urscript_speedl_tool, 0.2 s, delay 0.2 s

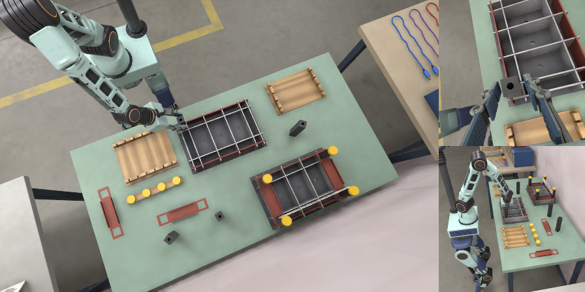R -146 1057 347, 49 85 20, 37 1 -93, 46. Base. Camera 2031, 2 98 22, 100 -2 0

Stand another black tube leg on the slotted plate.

speedl(in_tool([0.046, 0.085, -0.145, -0.11, -0.03, 0.16]), a=5)
rq_move(163)
set_base([0.000, 0.000, 0.00])
